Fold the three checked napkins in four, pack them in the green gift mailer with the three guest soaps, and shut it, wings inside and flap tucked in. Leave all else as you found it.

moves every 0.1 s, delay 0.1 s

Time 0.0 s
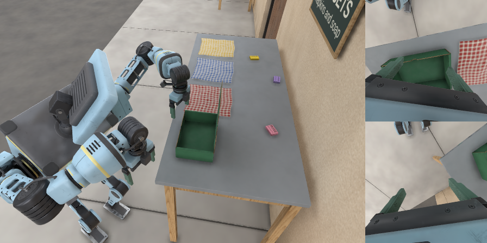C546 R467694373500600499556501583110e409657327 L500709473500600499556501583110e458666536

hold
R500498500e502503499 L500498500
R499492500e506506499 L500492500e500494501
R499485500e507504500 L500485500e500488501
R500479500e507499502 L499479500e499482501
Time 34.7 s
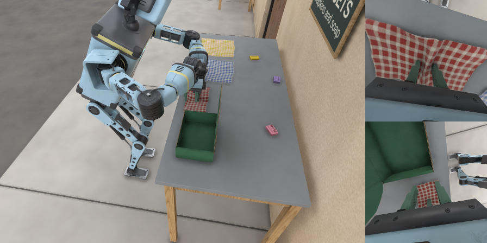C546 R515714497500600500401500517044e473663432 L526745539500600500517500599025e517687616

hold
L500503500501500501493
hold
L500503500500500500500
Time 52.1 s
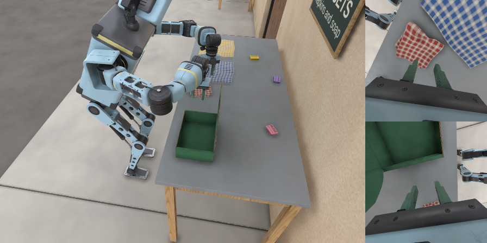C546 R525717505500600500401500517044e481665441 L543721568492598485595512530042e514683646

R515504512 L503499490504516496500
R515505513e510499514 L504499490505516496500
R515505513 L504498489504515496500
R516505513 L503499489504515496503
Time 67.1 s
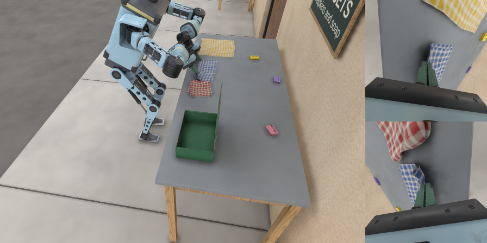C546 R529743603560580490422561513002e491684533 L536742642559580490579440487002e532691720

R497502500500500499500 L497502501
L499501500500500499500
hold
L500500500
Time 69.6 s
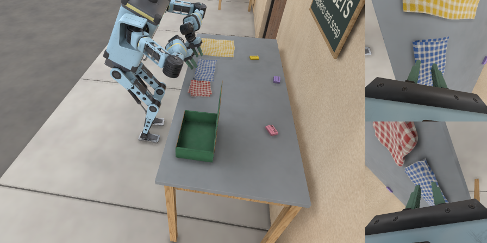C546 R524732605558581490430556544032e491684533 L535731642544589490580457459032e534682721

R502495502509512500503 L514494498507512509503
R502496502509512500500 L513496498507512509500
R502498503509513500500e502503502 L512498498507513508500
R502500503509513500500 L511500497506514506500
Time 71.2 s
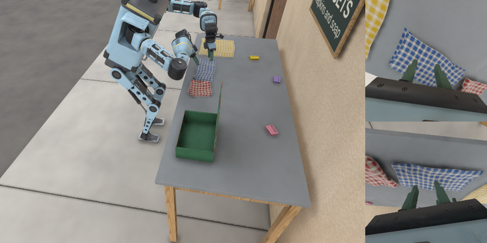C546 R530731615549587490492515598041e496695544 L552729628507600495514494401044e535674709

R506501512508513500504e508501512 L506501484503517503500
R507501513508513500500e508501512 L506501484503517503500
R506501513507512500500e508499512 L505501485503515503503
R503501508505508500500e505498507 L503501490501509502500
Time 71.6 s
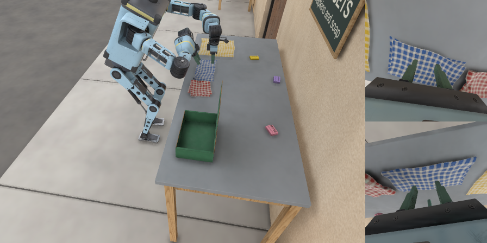C546 R533731621546588492512503599045e500695549 L555729621501600499489499401044e533674698

L501500497
R500500500 L500500500500501500500
hold
L500500500
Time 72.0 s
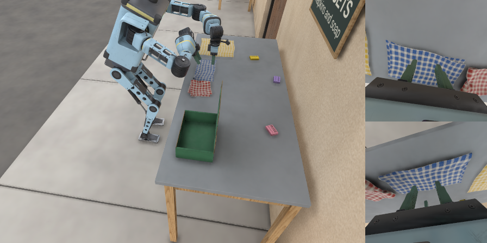C546 R533731622546588492517500599045e501695551 L556729620499600500483500401047e532674694

hold
hold
R500502500 L500503500
R501505499 L499506499
R501510498 L498512497
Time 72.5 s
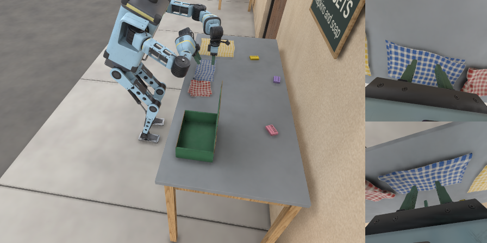C546 R533732622546588492517500599045e501695551 L556730620500600500483500401047e532674694

R501515498 L497516495
R501517498 L497518495
R501517498 L497519496
R501515499 L498517497e498505496
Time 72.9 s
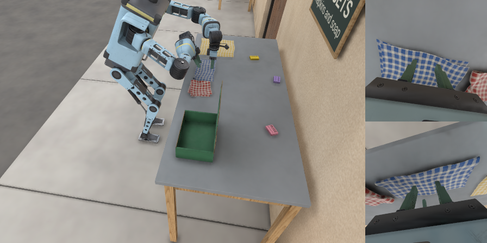C546 R534738621546588492517500599045e499698550 L555737618499600500483500401047e531678692

R501514500 L499514498
R501511499 L500511500
R500509500 L499510500
R500507500 L500507500
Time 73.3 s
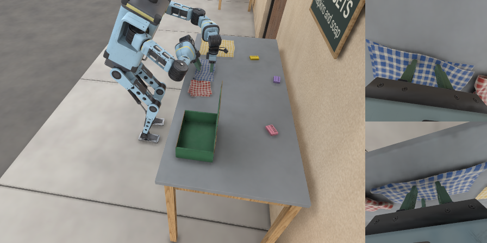C546 R534744621546588492517500599045e497701549 L554743617500600500483500401047e531680691

R500506500 L500505500
L500503500500500500497
R500503500 L500503500500500500496
hold
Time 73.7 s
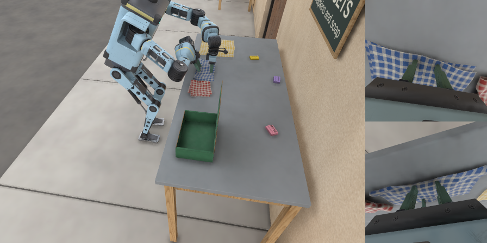C546 R534745621547588492517500599046e497702549 L554745617500600500483500401043e530681690

L500503501501500500503
hold
hold
hold
hold
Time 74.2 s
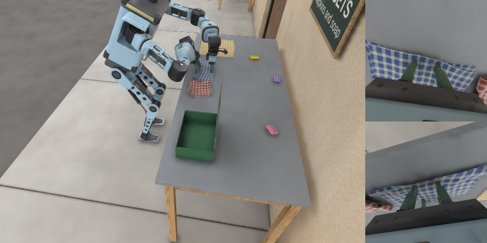C546 R534745621547588492517500599046e497702549 L554745617500600500483500401046e530681690

R500503500500500500494 L500503500500500500494
hold
hold
hold
R500503500500500501494 L500503501500500501494
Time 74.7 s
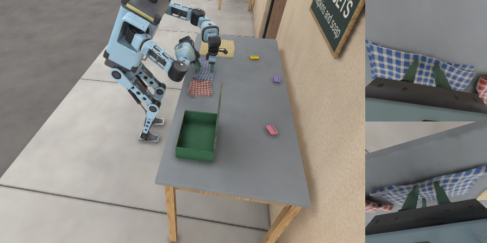C546 R534745621547588492517500599040e497702550 L554745617500600500483500401040e530681690

hold
hold
hold
R500503499501500501493 L501503500501500500494
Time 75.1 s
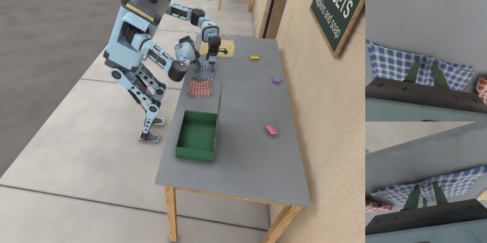C546 R534745621547588492517500599034e497702550 L554745617500600499483499401034e530681691

hold
R500503500500500500500
L500503501
R500503500500500501495 L500503501500500500494
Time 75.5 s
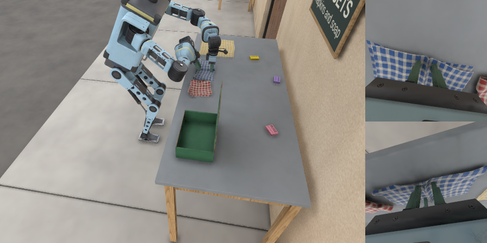C546 R534745621547588492517500599027e497702549 L554745617500600500483500401028e530681690

hold
hold
hold
R500503500500500500493 L501503501500499501494
hold
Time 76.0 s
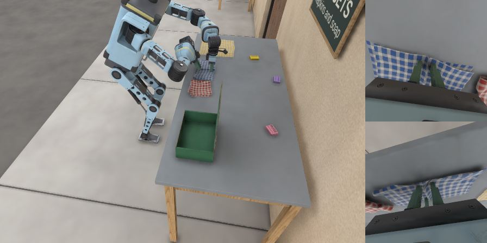C546 R534745621547588492517500599023e497702549 L554745617500600500483500401022e530681690

L500503501501500500500
hold
R500503500500500501495 L500503500500500500494
hold
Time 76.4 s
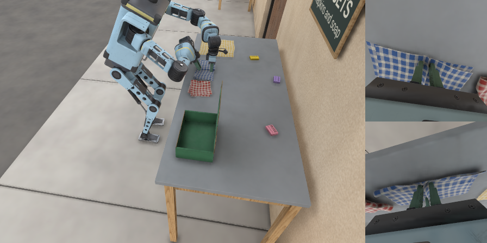C546 R534745621547588492517500599016e497702549 L554745617500600500483500401017e530681690

hold
hold
R500503500500500500496 L501503501501500501497
L501503501501500501504
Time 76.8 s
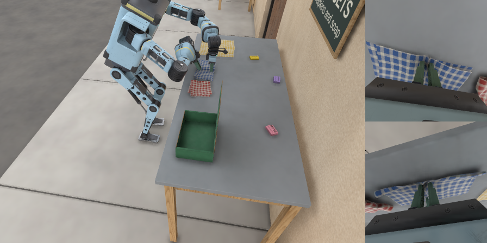C546 R534745621547588492517500599006e497702550 L554745617500600500483500401007e530681690

L500503501500500500500
hold
R500503499500500501495 L500503501500500500490
hold
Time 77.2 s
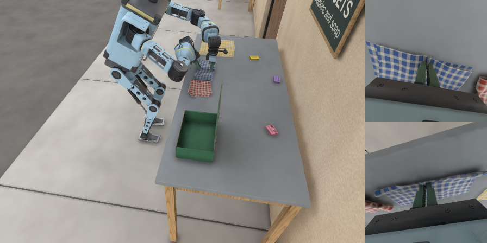C546 R534745621547588492517500599002e497702550 L554745617500600499483499401002e530681691

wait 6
R500500499 L500500501
R500496499 L500496500
R500490499e503491498 L501490499
R500484499 L500483499
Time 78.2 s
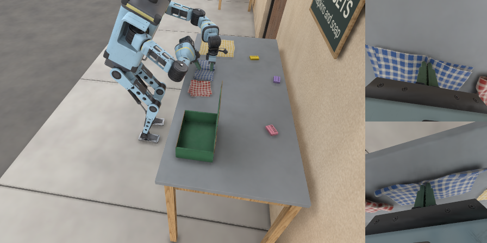C546 R534745621546588492517500599002e497702549 L554744617500600500483500401002e531681691

R499480499 L500480498
R499479499 L500480498
R500480498 L500480498
R500482499 L500482499
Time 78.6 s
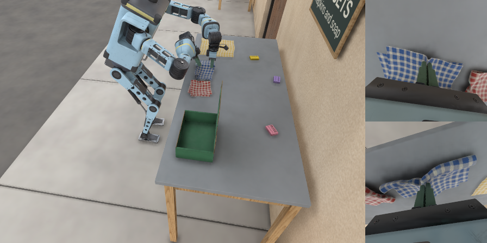C546 R534736620547588492517500599002e499697549 L554736616500600500483500401002e531677690

R499487499 L500487499
R499492500 L500492499
hold
L501499500
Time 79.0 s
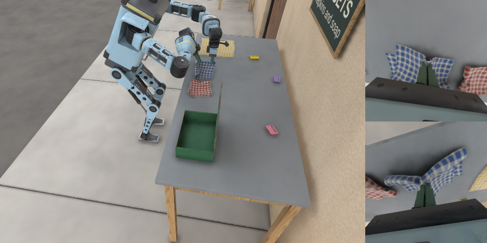C546 R534730620547588492517500599002e500695549 L554730616500600500483500401002e531674690

hold
R500500500
L500500500
hold
R500498500 L500499500
R500495499500499501500e502494498 L500497500500500501500
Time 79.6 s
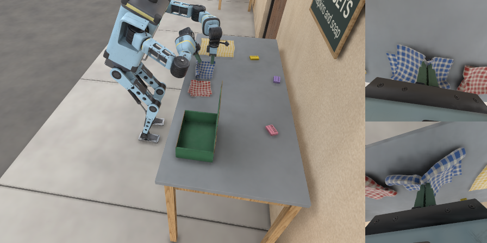C546 R534730620546588492517500599002e500695549 L554730616500600500483500401002e531674690

R500490499500499502500e504485497 L500493500500500502500
R499486499501500502500e505478497 L499490499501500502500
R500482500501500503500e506473497 L499488499501500502500
R500480499501500503500e506473498 L498488499500500503500
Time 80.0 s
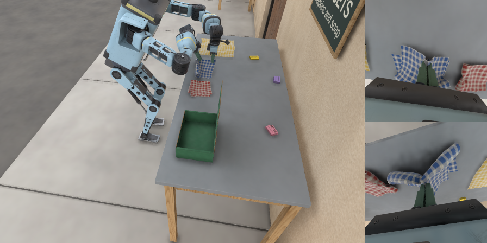C546 R534725619544589493517500599002e501689548 L554726616497600501483500401002e531672689

R500479499501500503500e504477498 L499486499500500503500
R499479499500500503500e504477500 L499485499501500503500
R500479499500500503500e503474499 L499485498501500503500
R500479499501500503500e501478498 L499486499500500503500
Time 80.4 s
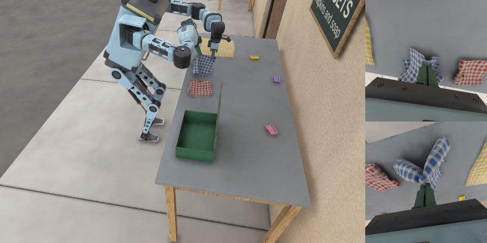C546 R534716619540591493517500599002e503678547 L553720615493600501483500401002e531670688

R500479499501500504500e500478497 L499486499500500503500
R500479499e500475499 L499487499501500503500
R500481499500500503500e500480499 L499488499
R499484499 L500489500500500502500
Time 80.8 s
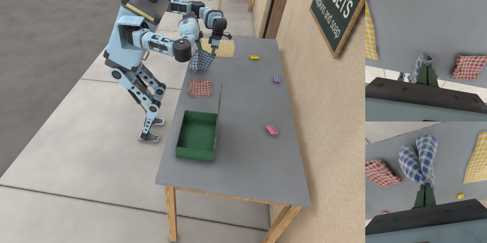C546 R534707619536593494517500599002e504667546 L552713615488599502483500401002e530667685

R500488500501500502500 L500493500
R500492500 L500496499
hold
hold
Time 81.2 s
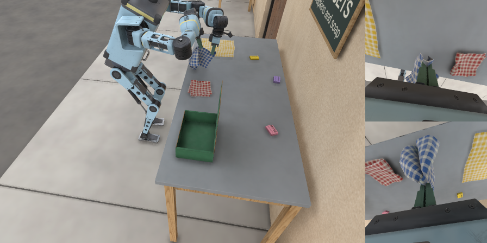C546 R534702618534594495517500599002e504664546 L552710615486599502483500401002e529665684

hold
hold
hold
hold
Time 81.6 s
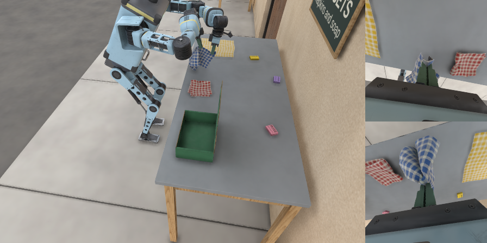C546 R534702618534594495517500599002e504663546 L552710615486599502483500401002e529665684

hold
hold
hold
hold
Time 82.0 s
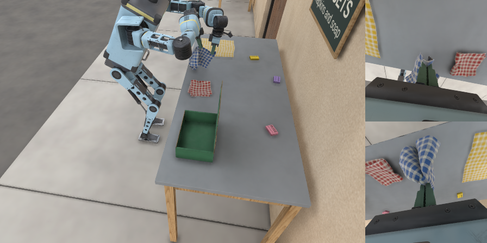C546 R534702618534594495517500599002e504663546 L552710615486599502483500401002e529665684

hold
hold
hold
hold
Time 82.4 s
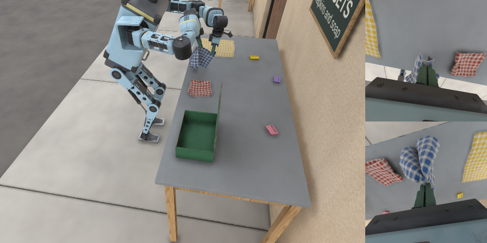C546 R534702618534594495517500599002e504663546 L552710615486599502483500401002e529665684

hold
R500498499499500499500 L501501499499500500500
R500497498498500499500 L501500498498500500500
R501495496497500497500e499491499 L501499496495499500500
R502494494496500496500e498486499 L501498495493499501500
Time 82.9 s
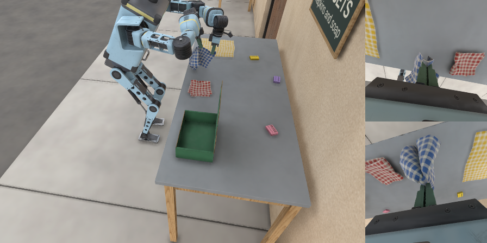C546 R534702618535594493517501599002e504663546 L552710614486599501483498401002e529665684

R502492492495500495500e497484498 L501498493491500501500
R503490491495499494500e496483498 L502498492490500501500
R503490491495499494500e496484499 L501497491490500501500
R503490491494500494500e497484499 L501496491490500501500
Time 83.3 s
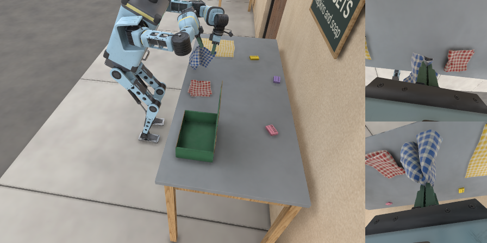C546 R536698615542590487516506598002e502656545 L552708611484598488484486402002e531666688

R503490492495500495500e496483500 L501496492491500501500
R502492493496500496500e496486499 L501498494492500501500
R501494495497500497500e497490499 L501498495494500501500
R501496497498500498500e499496500 L501500497496500500500
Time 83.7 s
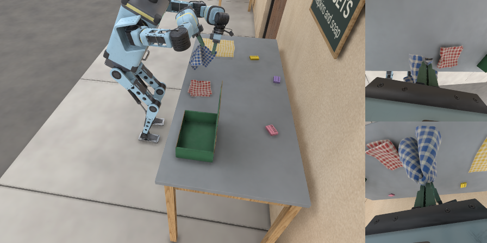C546 R537695611548586481517512598002e501650545 L552706608481595476484472405002e532668691

Re500499501
R500497500499500499500
L501502500500499500500
hold
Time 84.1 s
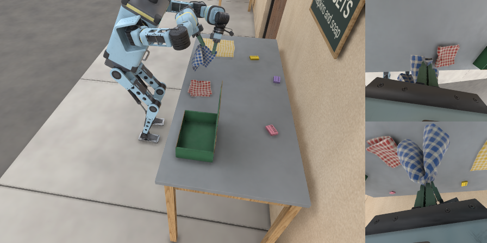C546 R538694610550584479517514598002e500649545 L552706607481594472484469406002e532669692

hold
hold
L500502500
hold
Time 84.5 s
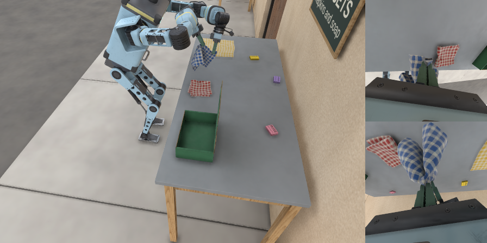C546 R538694610550584479517514598002e500648545 L552706607481594472485469406002e532669692

hold
hold
hold
hold
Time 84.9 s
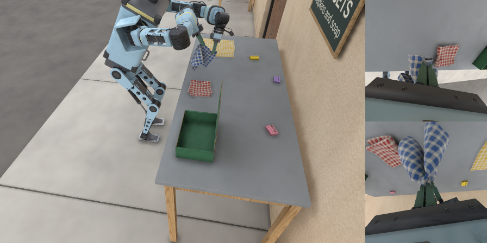C546 R538694610550584479517514598002e500648545 L552706607481594472485469406002e532669692

hold
R499499500500500500513
hold
hold
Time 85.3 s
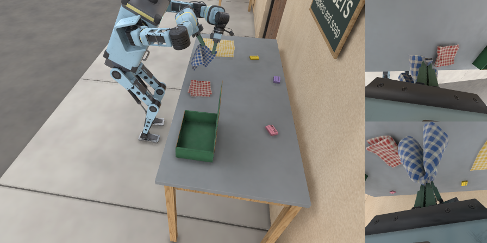C546 R538694610550584479517514598007e500648545 L552706607481594472485469406002e532669692

hold
R500501500500500500515
hold
hold
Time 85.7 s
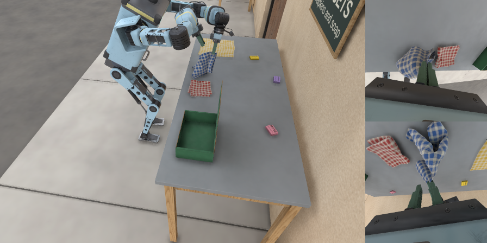C546 R537694610550584479517514598029e500648545 L552706607481594472485469406002e532669692

hold
R500499500500500500505
R497495500 L500499500
R493489500500500500505e496488499 L500497500
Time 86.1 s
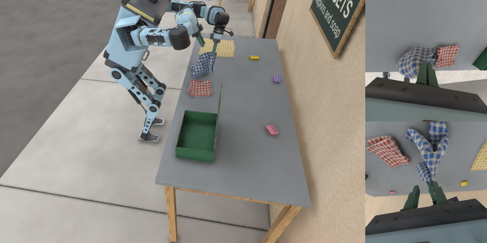C546 R537694610550584479517514598035e500648545 L552706607481594472485469406002e532669692

R491486499e494485498 L500494500
R490486497500499500500 L500493500
R493492494499495502500 L501492500500497501500
R496498490498490504500 L501490500501492502500e500491503
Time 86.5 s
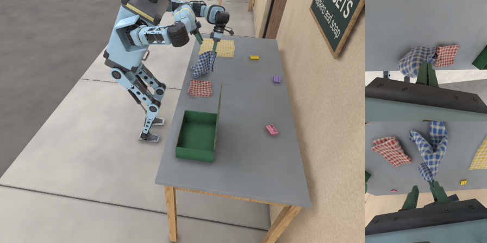C546 R534688609550584480516514598040e498644544 L552704607481594472485469406002e532668692

R496503486497487506500 L502489501501489502500
R496504482497486506503 L503488502501489502500
R495505479498486506500 L503487503501489502500
R494506476498486506500 L504485503501489502500
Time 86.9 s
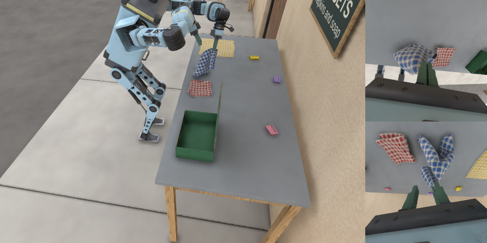C546 R532688604547587485497518598043e492646536 L553700607483594471499470405002e532665693

R495506476497486506500 L504485502500489502500
R495507476497487506500 L504485502500489502500
R495507479497487506500e477506481 L504485503501489503500
R496507481497486506500 L503485503501488503500
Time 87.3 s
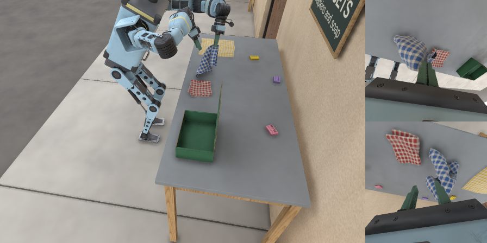C546 R530691593541591491475521595043e482651525 L555693609485594469516471406002e533662694

R497507484497486506500 L502487502501489502500
R498507486498485506500 L502488501501489502500
R499508487498485506500 L501489500501486503500
R501509487498485506500 L500490499502483505500
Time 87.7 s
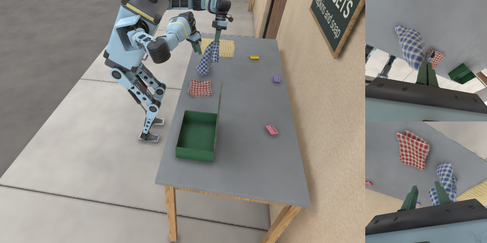C546 R528694585534594496453521586043e474654520 L556687610487594468533473410002e533658695

R503509488498485506500 L500490499502482505500
R504509487498485506500 L500490499501482505500e500491500
R506510487498485506500e497504497 L500491498501482505500e499490501
R507511488498484506500e498503498 L500491498502481506500
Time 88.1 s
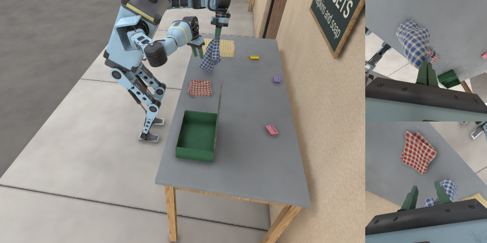C546 R529699580525597500432518572043e471657518 L556682609489594467558479421002e532655695

R508511488498484506500e501503500 L500490497502481506500
R509513488498485506500e504504501 L500494497502482505500
R511512489498485505500 L500492496501482505500
R512512489498485506500 L499492496501481505500
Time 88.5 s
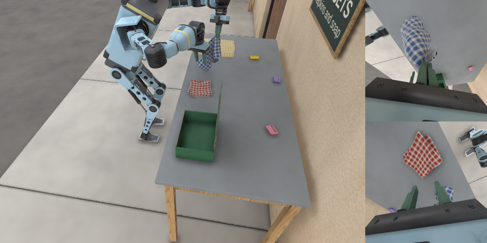C546 R533704574516599502416512553043e471658518 L556679608491594466579487441002e531652694

R513513490498485506500 L499492496502481505500
R513514491498485506500 L499494496502482506500
R514514491498484505500 L499494495501482506500
R515514492498485505500 L499494495501482505500
